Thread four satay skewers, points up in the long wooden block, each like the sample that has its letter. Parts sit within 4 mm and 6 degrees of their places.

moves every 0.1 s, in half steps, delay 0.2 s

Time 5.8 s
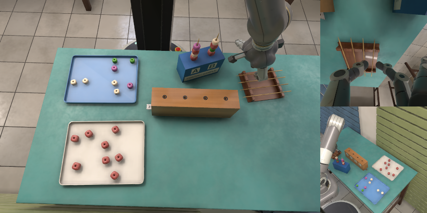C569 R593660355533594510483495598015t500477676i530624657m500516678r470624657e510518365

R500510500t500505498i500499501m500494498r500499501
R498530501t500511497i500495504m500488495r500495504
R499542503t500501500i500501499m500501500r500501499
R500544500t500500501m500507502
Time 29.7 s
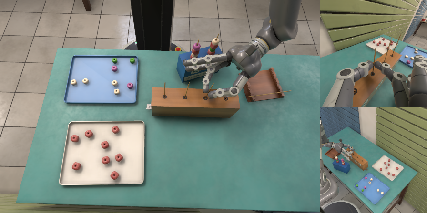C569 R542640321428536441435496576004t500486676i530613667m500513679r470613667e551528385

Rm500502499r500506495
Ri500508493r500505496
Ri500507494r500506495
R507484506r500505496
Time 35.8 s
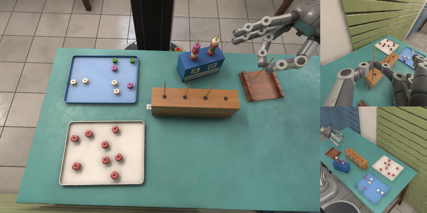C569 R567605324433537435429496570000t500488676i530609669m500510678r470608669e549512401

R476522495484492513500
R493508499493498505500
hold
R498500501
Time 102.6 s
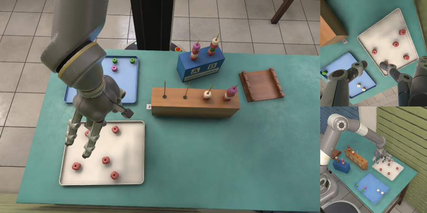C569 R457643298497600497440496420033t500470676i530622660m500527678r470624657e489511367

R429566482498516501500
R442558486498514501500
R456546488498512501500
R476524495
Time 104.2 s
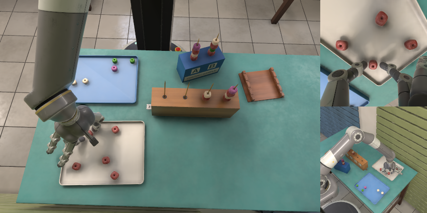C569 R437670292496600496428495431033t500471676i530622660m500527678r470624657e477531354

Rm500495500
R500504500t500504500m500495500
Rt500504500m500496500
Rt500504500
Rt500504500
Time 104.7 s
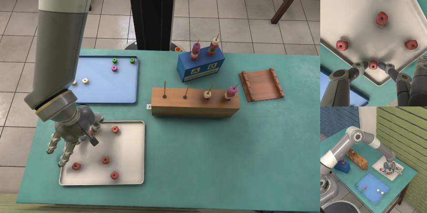C569 R437671293496600496428495431024t500474675i530621660m500521678r470624657e477531354

Rt500501500i500503497m500496499
Rt500504499i500501499m500491497r500495504
Rt500507498i500496503m500486495r500493506
R500498500t500507497i500493505r500493506
R503472501t500508497i500493505r500492506
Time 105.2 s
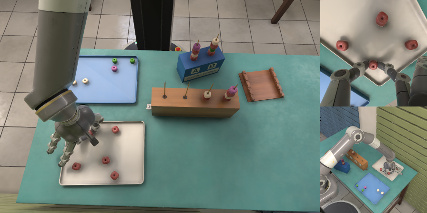C569 R437670293496600496428495431020t500476676i530620662m500519678r470622659e477531354

R510440502498496501500t500509497i500496503m500488496r500492506
R529418507498488501500r500492506e529440531
R548414514500482500500i500501499r500492505e538436538
R561418515502482499500r500492505
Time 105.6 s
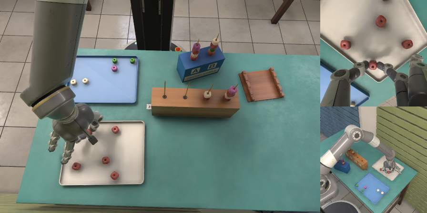C569 R439662293496600495430494429018t500476675i530607671m500518678r470613666e481523358

R568424516502482499500r500493504
R573430519503480501500t500508498r500493504
R579434521503480501500
R581438522502482499500i500504497r500495502
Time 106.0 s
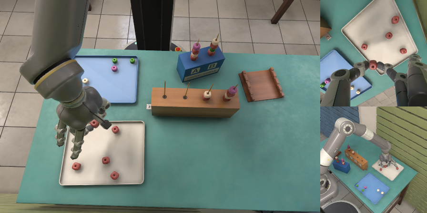C569 R453644296497600494441494420018t500477675i530604673m500518678r470604672e489509369

R581442522502482499500
R584446523502480499500r500497501
R588448523502480499500t500507498r500496501
R587450521502480499500
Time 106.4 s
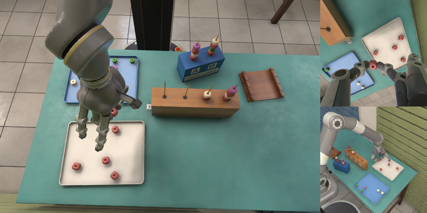C569 R471630301498600494453493412018t500477675i530602674m500518678r470598675e496498381

R588454523502482499500m500489496r500498501
R590456522502482499500
R593460523503480501500t500506498m500490496
R593462523503480501500
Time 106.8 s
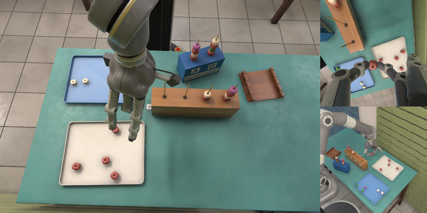C569 R491620307499600494467494406018t500477676i530602674m500518678r470594676e501492392

R594466525502482499500
R595470524502482499500
R597476524502480499500
R597486524500480500500
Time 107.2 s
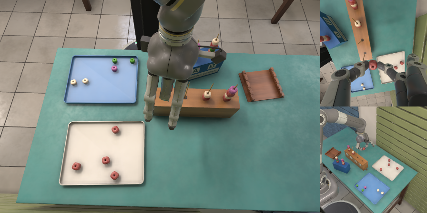C569 R512611312499600494481494402018t500477676i530602674m500518678r470594676e505488400

R595496524500482500500
R579510521500484500500
R558520514501488497500
R529516507501494497500
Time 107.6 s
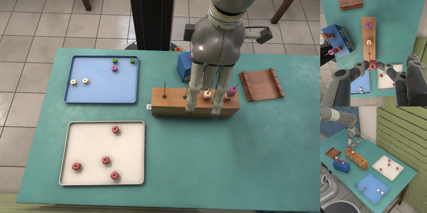C569 R533609318499600494495494400018t500477676i530602674m500518678r470594676e510488402

hold
Rt500507497m500489496
hold
R500502500
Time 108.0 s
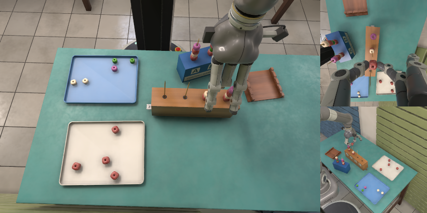C569 R538612319500600495499495400018t500477676i530602674m500518678r470594676e511489402

R506516498
R510532498501498502500t500508498m500488496
R508536499
R502532499e517510488
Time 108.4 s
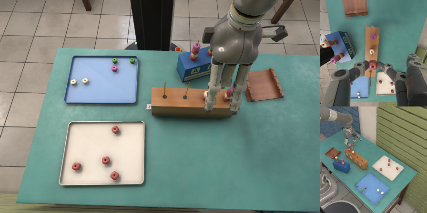C569 R539614319500600495500495400018t500477675i530602674m500518678r470594676e513490400

R498532501
R499538503
R500550500
R500562500
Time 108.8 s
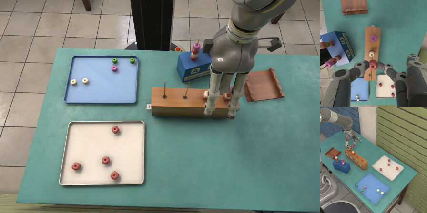C569 R540622319500600495500495400018t500477675i530602674m500518678r470594676e516493396

R500560500t500506498m500489496
R500548500t500505498i500505497m500492497
R499526503t500502499i500502499m500497499
R499508503t500499500i500501500m500501500
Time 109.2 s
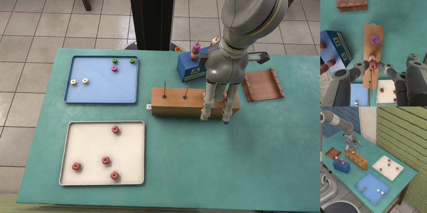C569 R540635319500600495500495400018t500477675i530602674m500518678r470594676e519498390

Rt500498500i500499500m500502500
Rt500497500m500503500
Rt500496500m500503500
Ri500505497m500505500r500506497
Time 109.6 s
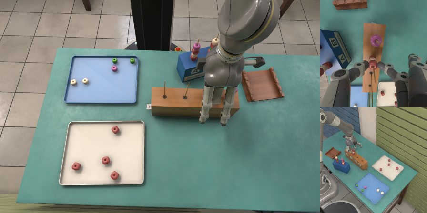C569 R540637319500600495500495400022t500475676i530601674m500521678r470594676e519498390

Rt500499500i500512492r500515492
R500494500t500498500i500516489m500504500r500517491
R496468502500504500500i500515489r500516490
R491440504500508500500i500512491r500515489
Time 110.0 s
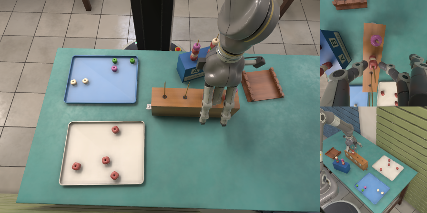C569 R540637319500600495500495400030t500472676i530608669m500525678r470604672e519498390

R477422512500512500500i500508494r500512490
R459418520500518500500r500509493
R439432531500522500500i500502498
R423452539501522502500
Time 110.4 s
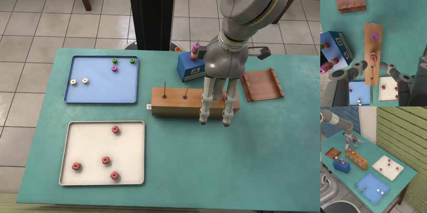C569 R536623321500600494493494400033t500471676i530623658m500527678r470621660e513490400

R414476543503520501500i500503497
R412494542503520501500
R410510543503522501500
R410520545500522500500
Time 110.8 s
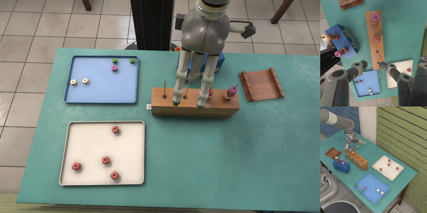C569 R519614330499600494476494403033t500471676i530622659m500527678r470624657e503483410

R412528544500520500500
R416536543501520502500
R418542542501522502500
R420546541501522502500
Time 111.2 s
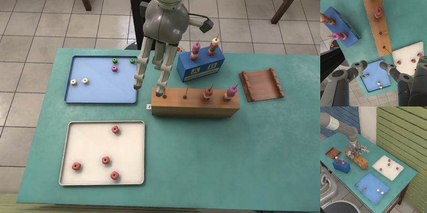C569 R499619339499600495461495408033t500471676i530622659m500527678r470624657e497481414

R422550540501520502500
R425554539500520500500
R429558537500522500500
R429562537501522502500
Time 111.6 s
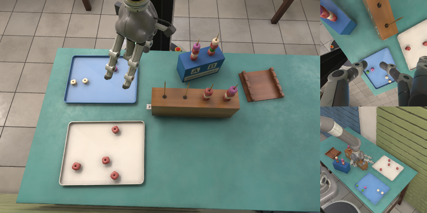C569 R481630348498600496446495416033t500471676i530622659m500527678r470624657e494483409

R430566534501520502500e481526441
R434568533500520500500e468530435
R439574531498520501500e457536429
R446576527498520501500e446542430
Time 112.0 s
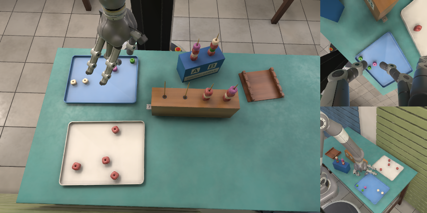C569 R466645356497600497433496426033t500471676i530622659m500527678r470624657e489488395

R457568523500518500500
R470554515498514501500
R486530508498508501500
hold
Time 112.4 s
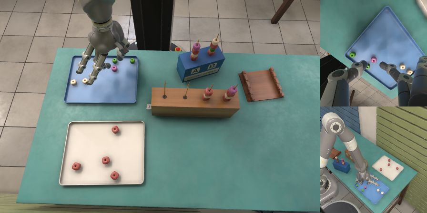C569 R455661361497600497423496436033t500471676i530622659m500527678r470624657e475497382

R502498499
hold
hold
hold
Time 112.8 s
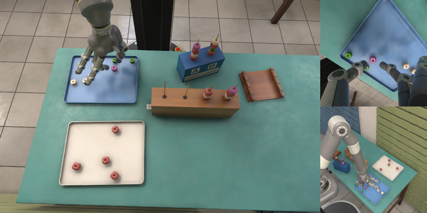C569 R454663362496600497422495438033t500471676i530622659m500527678r470624657e473498382

R501516497
R499532498
R497536499
R499530498
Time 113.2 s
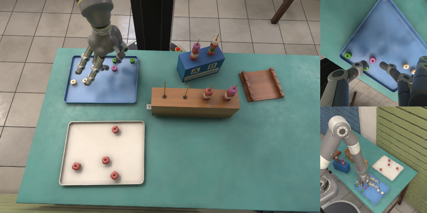C569 R454665362496600497422495438033t500471676i530622659m500527678r470624657e469501379

R502518499
hold
hold
Rt500503501i500503497m500495500
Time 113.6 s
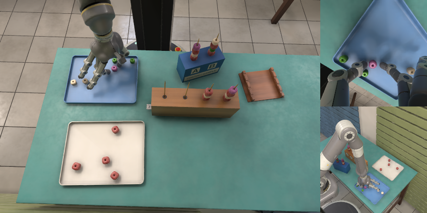C569 R454671362496600497422495438033t500471675i530622659m500527678r470624657e465504377

hold
Rt500504501m500495500
Rt500505500i500503497m500495500
Rt500505500
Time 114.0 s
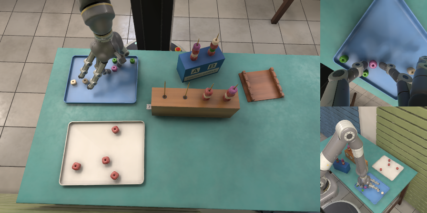C569 R454670362497600497422496438027t500473676i530622660m500523678r470624657e465504377

Rt500502499m500498499
Rt500505499i500502498m500493498r500498502
Rt500508498i500498501m500489496r500494505
R499496498t500509497i500494505m500487495r500493506
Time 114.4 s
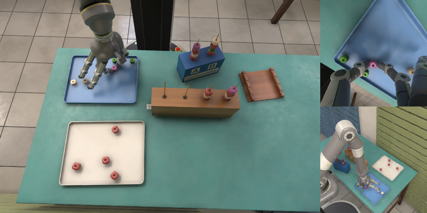C569 R454671362497600497422496438021t500475676i530621660m500520678r470624657e465504377

R503472497499498503500i500493505r500492506
R511442495i500495504m500488496r500492506
R529432487500496500500i500495503r500492506
R543438479500494500500t500508498i500494504r500492505e585460542
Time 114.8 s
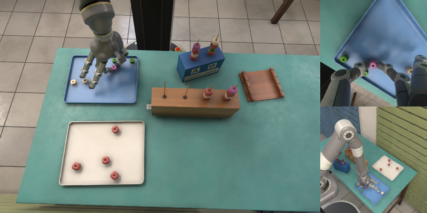C569 R454666361496600497422495437017t500477675i530613667m500518677r470616664e473499381

R550440474500492500500r500492505e571464548
R559436470502492499500i500494503r500492505e563464556
R568432466503492501500r500492505e554468560
R572434465501490502500t500507498i500496502m500489496e549474559
